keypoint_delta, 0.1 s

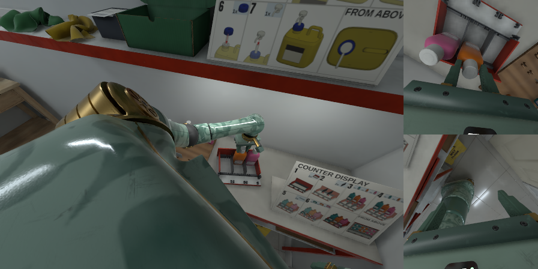R 398 603 -113, 0 100 0, 55 0 -84, 110. L 220 622 389, 0 100 0, -99 0 -12, 39. Base. Head 57 51. Camera 790, 0 78 62, 100 0 0

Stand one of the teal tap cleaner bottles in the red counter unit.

R500500500 L500493499501501500501501500 B500500500 E500500
